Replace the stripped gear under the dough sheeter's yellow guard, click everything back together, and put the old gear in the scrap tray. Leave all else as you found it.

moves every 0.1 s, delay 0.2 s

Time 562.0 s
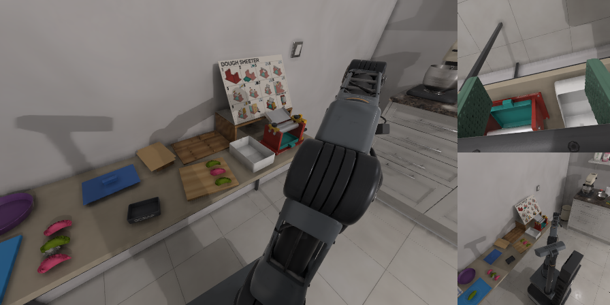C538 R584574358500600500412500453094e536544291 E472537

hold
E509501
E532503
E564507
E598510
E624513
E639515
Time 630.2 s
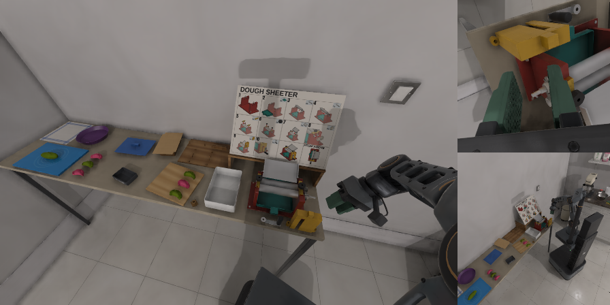C544 R584625315459591495411461523029e566542253 E533544

R477503491487496475500
R477506496491497483500
R479508501496499493500
R488505502498500498500
hold
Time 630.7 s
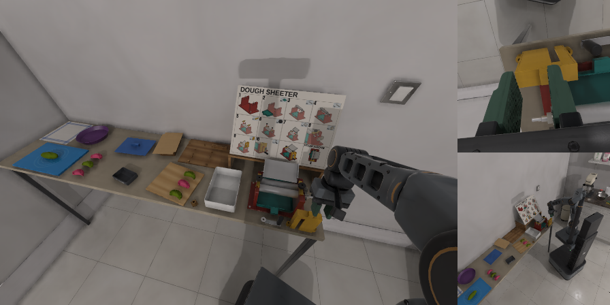C544 R573628312494597476402500522029e558541251 E533544

R500500500
hold
R500501500
R500506502
R501513504500501501500
R501517505
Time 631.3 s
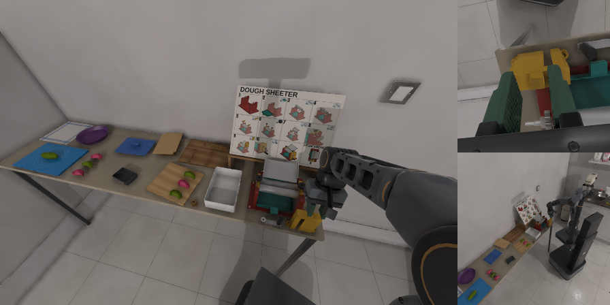C544 R572628312495597475402500522029e558541252 E533544

R501518503
R500516502501500500500
R500512501
R500507500
hold
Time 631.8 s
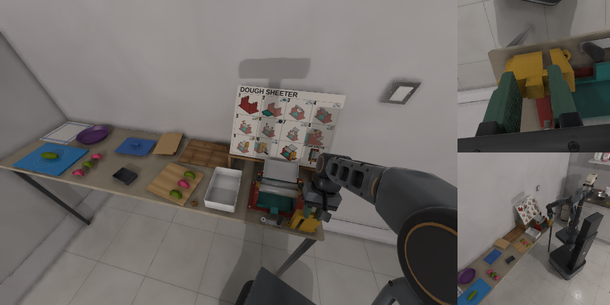C544 R572637314493597476403499523029e559543257 E533544

hold
R500500500500500500471
hold
hold
hold
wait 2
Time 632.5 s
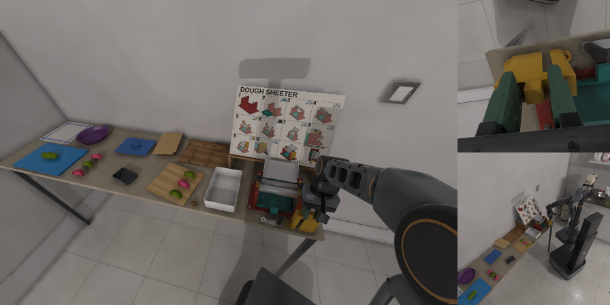C544 R572638314494597476403499523022e559543257 E533544

hold
hold
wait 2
R500490500
R502480499500498500500
R509475498500489500500
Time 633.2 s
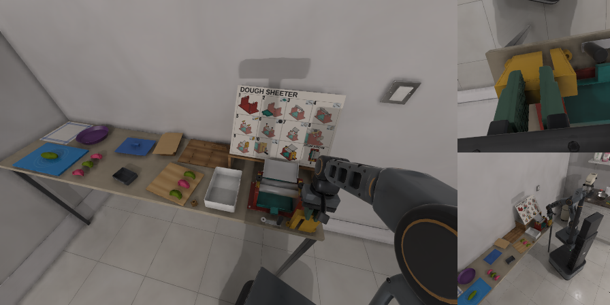C544 R572637314494597476403499523015e559543256 E533544

R516477498500480500500
R521485501500474500500
R522494504500472500500
R523499506500470500500
R522499507500470500500
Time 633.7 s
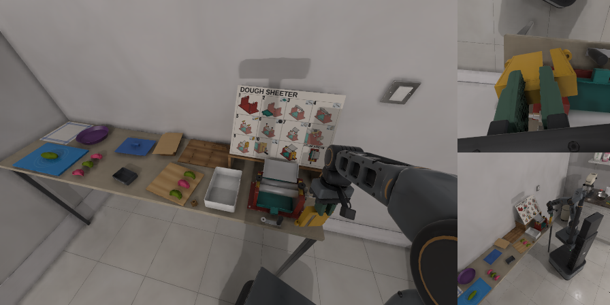C544 R580627314502597475401499486015e559542253 E533544

R521499508500470499500
R519499511500471499500
R514499515500471500500
R510499521501470500500
R505500526501470500500
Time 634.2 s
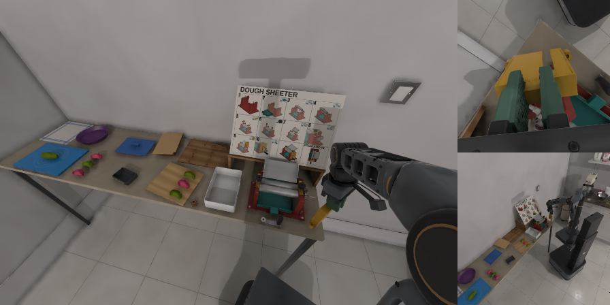C544 R591627320516597480423499436015e561543256 E533544

R502501530500470500500
R500501531500471500500
R498501530501472500500
R492501521501482500500
R486501512500491500500
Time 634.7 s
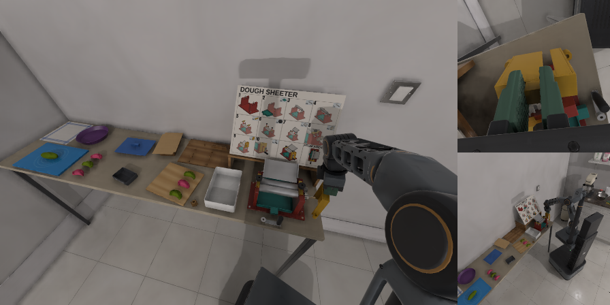C544 R592627335524597491468499405015e561546263 E533544

R489500506
R496500502500499500500
hold
hold
R492500501
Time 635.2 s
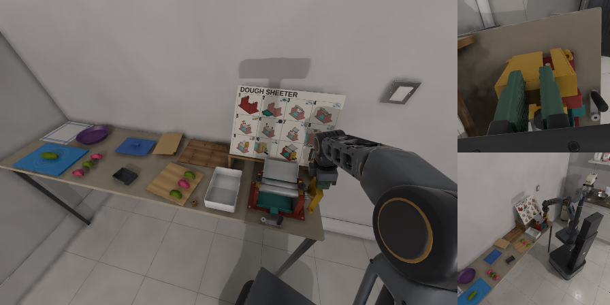C544 R588627339524597493477499403015e560547265 E533544

R485501503501501500500
R485502503
R489504502
R494507501
R498509501
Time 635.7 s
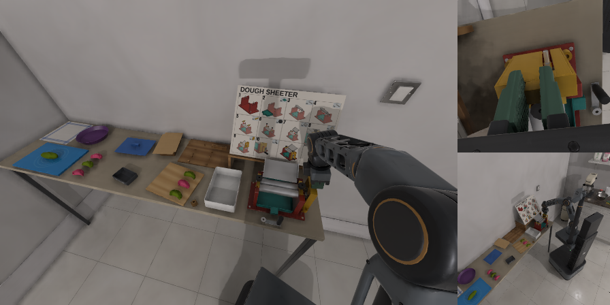C544 R582628340525597494476500403015e558547266 E533544

R500512500
R500515500
R500513500
R500509500
hold
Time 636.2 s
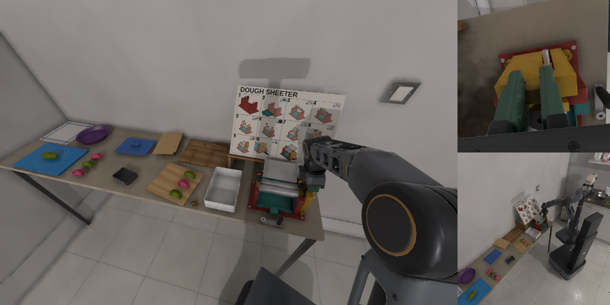C544 R582635340524597494476500403015e559548268 E533544

hold
R501501499500500500515
R501500499500500500513
hold
R500500500
hold
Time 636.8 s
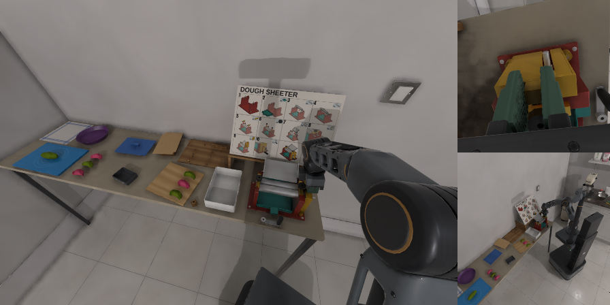C544 R582635340524597494476500403026e559548269 E533544

hold
hold
hold
R500489500500499499500
R499479499500500499500
R495476495502509501500
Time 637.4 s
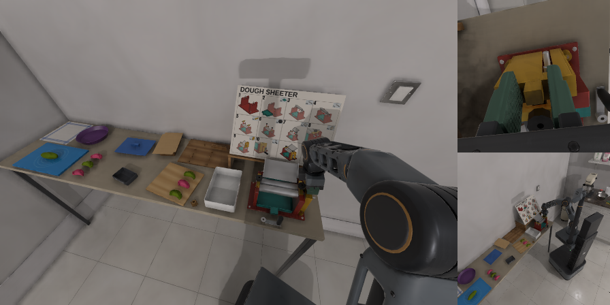C544 R582634340525597494476500403028e558548268 E533544

R490480491504520503500
R486486489505527504500
R485492488505529505500
R485496488505529505500
R485496488505529505500
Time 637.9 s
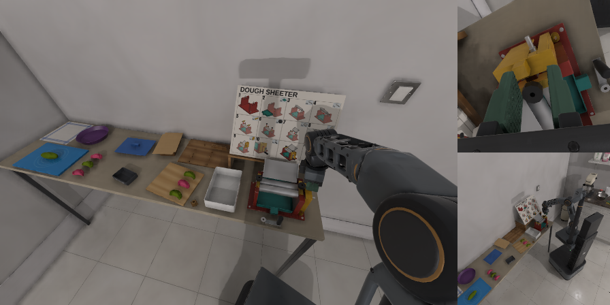C544 R576625335517598493444505418028e557544261 E533544

R484496488505530506500
R485495488505530506500
R485497489505530505500
R483499489504530504500
R482502489503529503500
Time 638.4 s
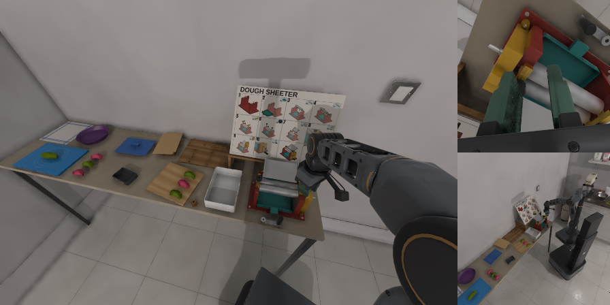C544 R568623329505600497408503461028e556541252 E533544

R481504489502530502500
R481506490502531501500
R481508490501530500500
R480509490500530500500
R479509489500531500500
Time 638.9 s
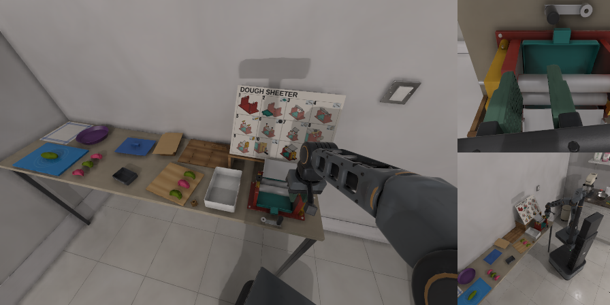C544 R558625323501600500401501516028e554540247 E533544

R480509490500530500500
R480509490500531500500
R481510492500531500500
R483512493500530501500
R485513497500530501500
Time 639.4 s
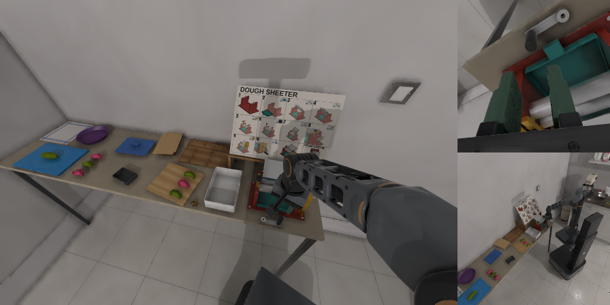C544 R547631318502600500426501567028e552539245 E533544

R488515500500531500500
R490517503501531500500
R492518505501531500500
R492519507500530500500
R493520508500530500500
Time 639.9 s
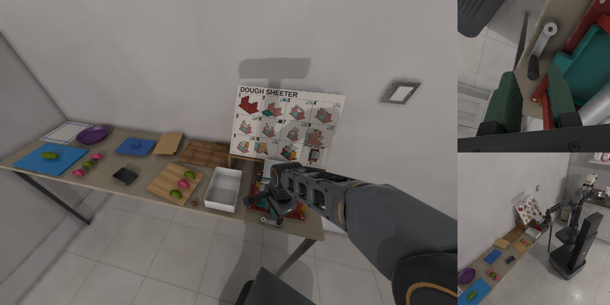C544 R540639318501600500474500596028e550541250 E533544

R494526507501529500500
R496531507501525500500
R498529506500516500500
R500523504500508501500
R500513501
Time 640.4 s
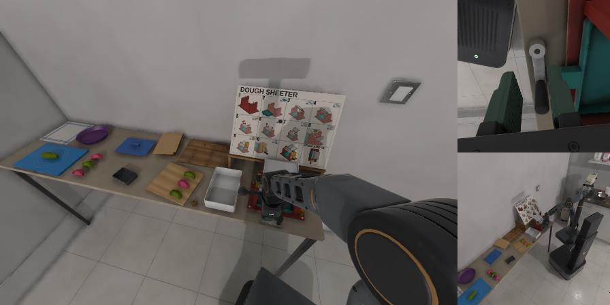C544 R537653322501600499520500598028e548545262 E533544

R500504500501500500500
hold
hold
R500507501
R499514501500500501500
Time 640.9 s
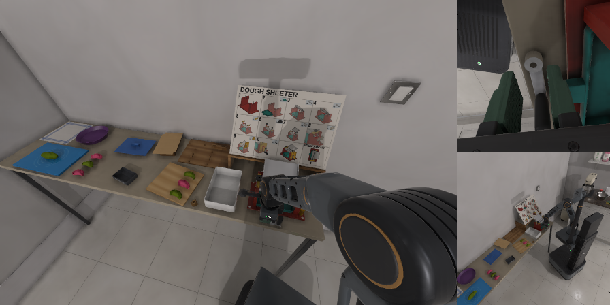C544 R537657323500600500522500598028e547546264 E533544

R499518501
R499518500
R500515500
R500511500
R500506500
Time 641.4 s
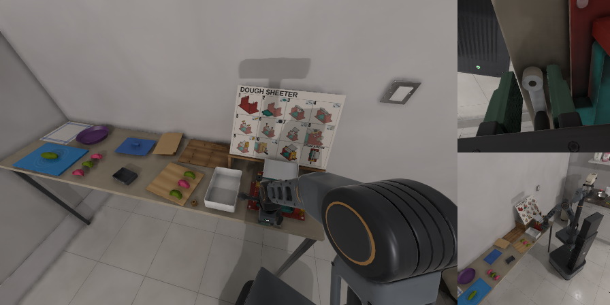C544 R537665323499600500522500598028e546549270 E533544

hold
hold
hold
R500500500500500500472
hold
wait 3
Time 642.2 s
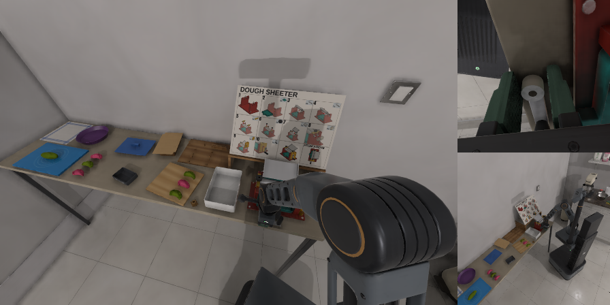C544 R537667323499600500522500598028e546550272 E533544

hold
hold
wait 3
R500489500
R500478500
R501466499
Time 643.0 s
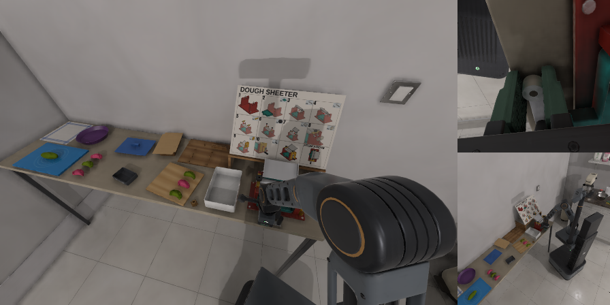C544 R537666323499600500522500598019e546549270 E533544

R503458498
R512455497500500504500
R523458496501500509500
R533465497502500514500
R537471497503500516500
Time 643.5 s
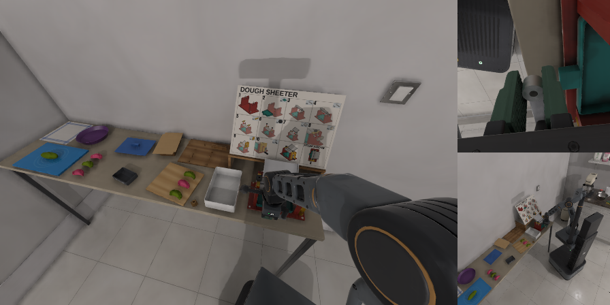C544 R540646322495600501522500598019e551542255 E533544

R537481498504500517500
R535489499504500517500
R533494499504500517500
R531497499504500517500
R531498499504500517500
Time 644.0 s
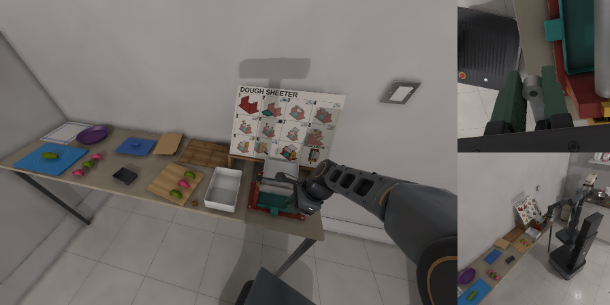C544 R559634321465593508522500598019e559541250 E533544

R532498499504500518500
R532498499505500518500
R532497499505500517500
R530498500504500517500
R527500502504500518500
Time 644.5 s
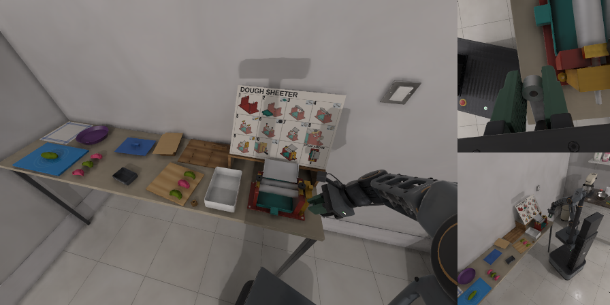C544 R577633320436576515522499598019e572545257 E533544

R523502504504500518500
R518504506504500517500
R513507508504500517500
R509509511504500518500
R507509512504500518500
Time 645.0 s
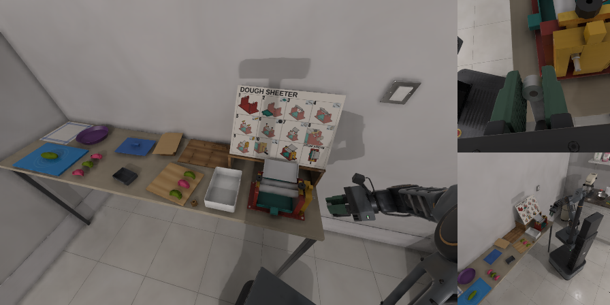C544 R589634322415550519522499598019e588556267 E533544

R506510512504500517500
R506510512504500518500
R505510513504500518500
R501511513504501516500
R495510513504501514500
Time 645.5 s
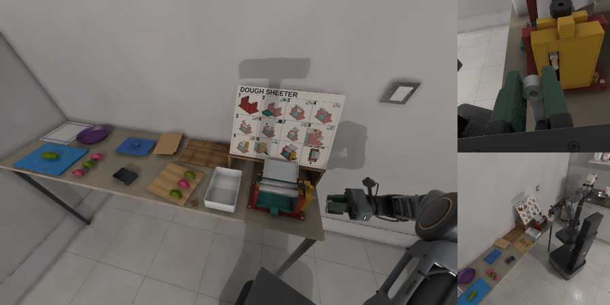C544 R593639328404517521521499598019e599572277 E533544

R488508511502500509500
R485505508
R489502504
hold
hold
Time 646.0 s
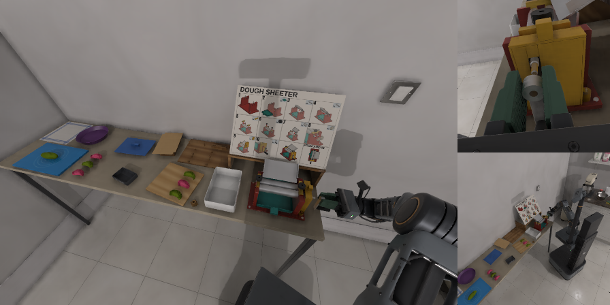C544 R589643334402500522522499598019e600579282 E533544

hold
R500500500
R499501500501500501500
R496501500
R493500501
R491499502
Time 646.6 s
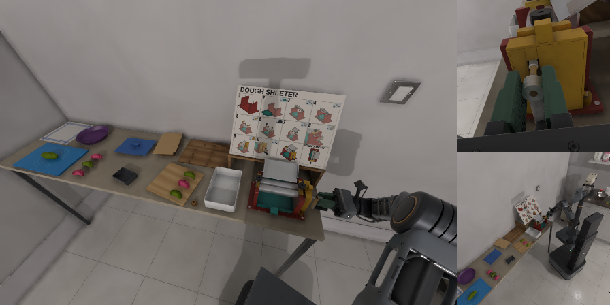C544 R587644334402499522522498598019e599580282 E533544

R491500502
hold
hold
R500500500
hold
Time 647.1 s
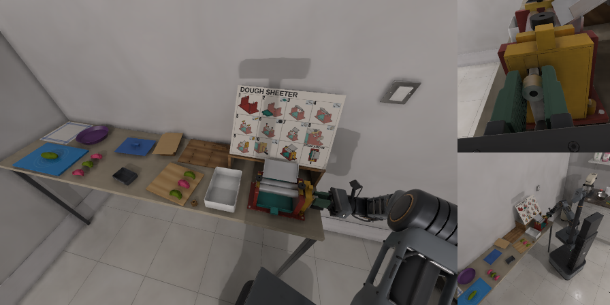C544 R584643335402499522522498598019e598579283 E533544

R499500500
R498500501
R496500501
R495500501
R496500501
R496500501
R496500501
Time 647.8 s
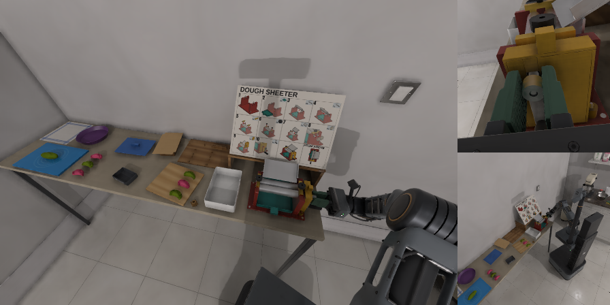C544 R582643336402499522522498598019e597578284 E533544

R495500501
R495500501
R495500501500500500500
hold
hold
R498500500
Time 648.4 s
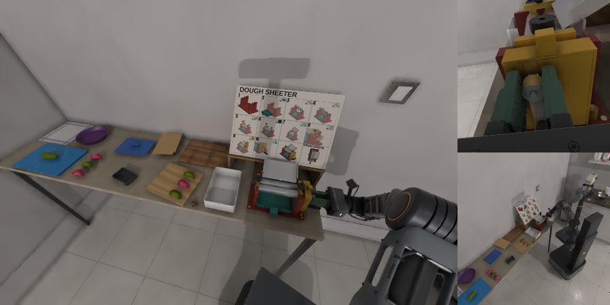C544 R581643336402499522522498598019e596578284 E533544

R501500500
R502500499
R503500499
R503500499
hold
R503500499
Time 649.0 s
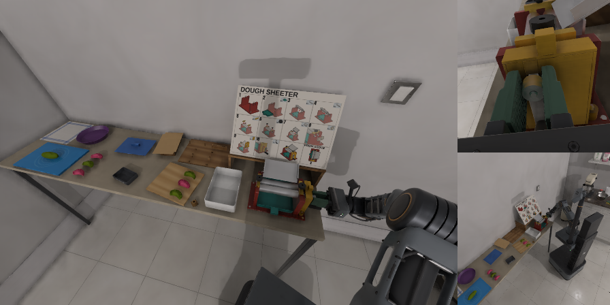C544 R583643336403499522522498597019e597578283 E533544

hold
R503500499500500500521
R502500500
R501500500
hold
R499500500
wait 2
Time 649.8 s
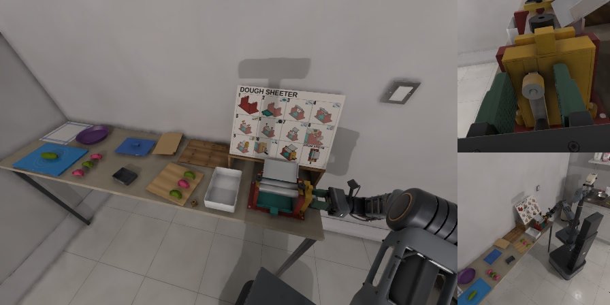C544 R582643336403499522522498597040e597578283 E533544

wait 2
R510500498500500500490
R519498494501500498500
R522491489506499491500
R518483486512497484500
R513477484516496479500
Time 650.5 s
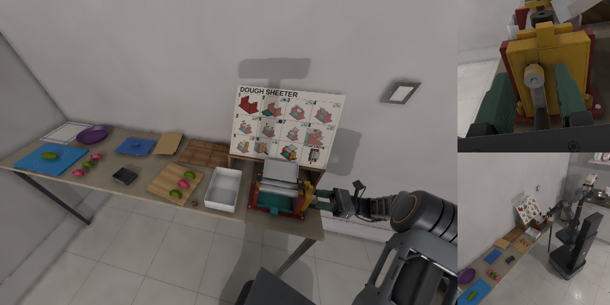C544 R588642333403504522522493597031e599577281 E533544

R509475484517495477500
R504475485517494475500
R499478487516492475500
R491483491514489475500
R483488494511487475500
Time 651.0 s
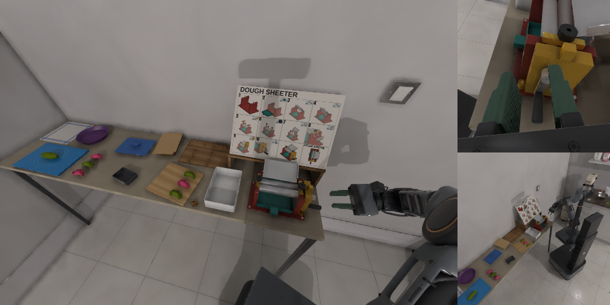C544 R593629325410539519501458591030e590558268 E533544

R479491496510487475500
R477492497510486475500
R476493498509486476500
R474493499509486476500
R467494500509485476500
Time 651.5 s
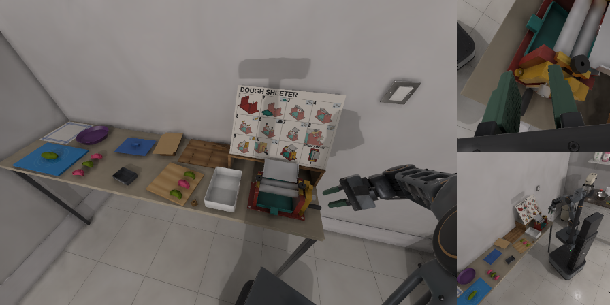C544 R581624323433574510458451576030e572546258 E533544

R458495502508485478500
R453499504505488483500
R451502506502491487500
R449504507501492490500
R448505507500493493500
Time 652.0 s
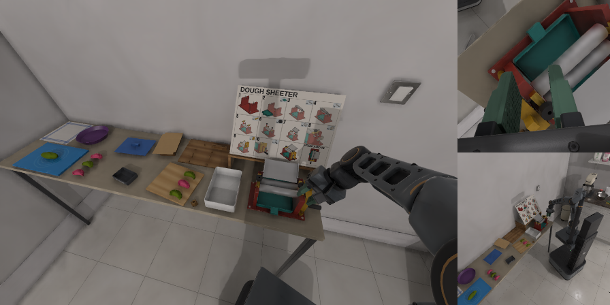C544 R559623325461592507426464557030e558540248 E533544

R449505507500493494500
R448505507500493494500
R449505507500494493500
R448506508500494493500
R449506508500493494500
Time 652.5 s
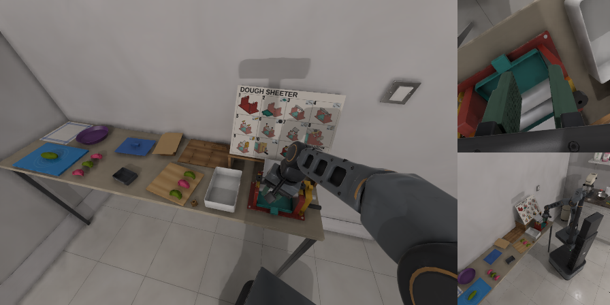C544 R531626328474597504415476546030e551541251 E533544

R449505508500493494500
R449505508500494494500
R448506508500494493500
R449506507499493493500
R449506507500493494500
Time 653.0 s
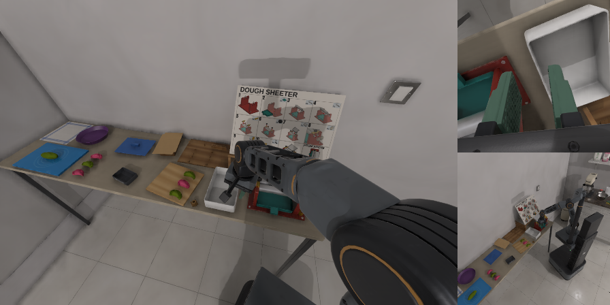C544 R503629332487599501407487535030e540545261 E533544

R450510507500494494500
R452515507500494494500
R455523506500495496500
R458530505500497497500
R464537504
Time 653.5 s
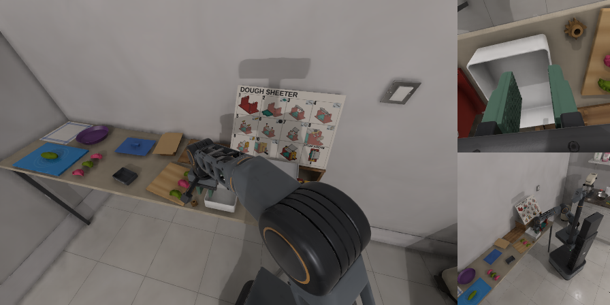C544 R477635336498600500403499524030e524556271 E533544

R470539502500499500500
R479533501
R487522501500500500500
R494511501
hold
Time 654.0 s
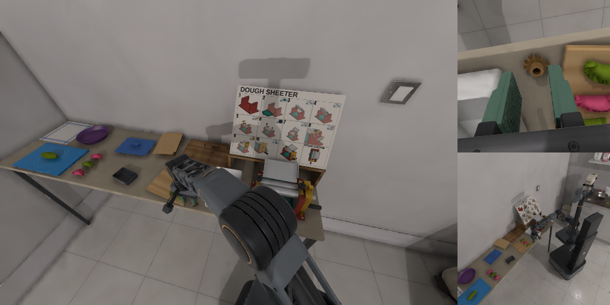C544 R462653337501600500402501522030e512570278 E533544

hold
hold
hold
R500500500
R501504501
R504511504
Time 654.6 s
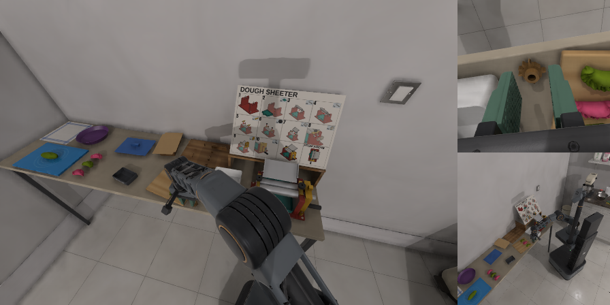C544 R461654337501600500403501522030e512570279 E533544

R506517507
R505521507500500501500
R504519505
R502515502
R501509501
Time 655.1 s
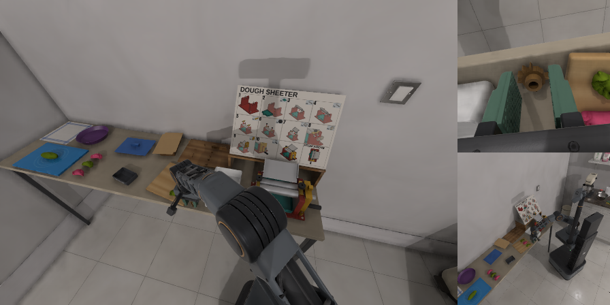C544 R464662340500600500403500522030e511574282 E533544

hold
hold
R500501500500500500470
hold
hold
hold
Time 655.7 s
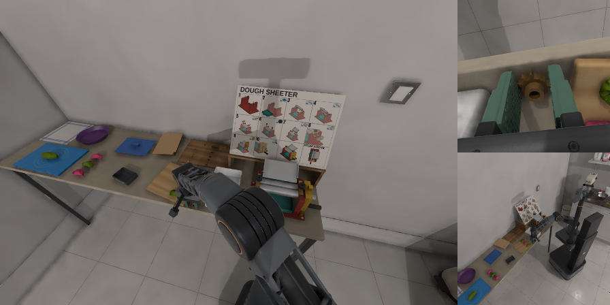C544 R464664341500600500403500522030e511575282 E533544

hold
hold
hold
hold
R500490500
R501477500500501500500
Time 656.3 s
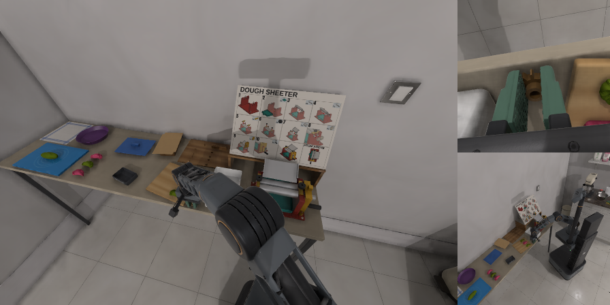C544 R464664341500600500403500522017e511575282 E533544

R505463499500504500500
R510455497500508500500
R516459495500513500500
R522468493500517499500
R528474491499519499500
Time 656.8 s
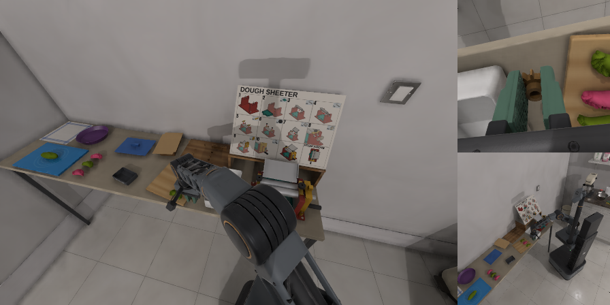C544 R467648340499600500405499531017e517565277 E533544

R533476490499519500500
R541481487500517500500
R548487486500516500500
R552492484500514500500
R553494484500512499500
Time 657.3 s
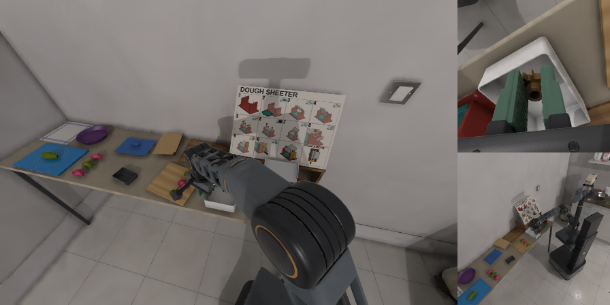C544 R485636334499600500420499560017e530552268 E533544

R554495484499511499500
R554495484499510499500
R554496484500511499500
R554496484500511499500
R554496484500511500500
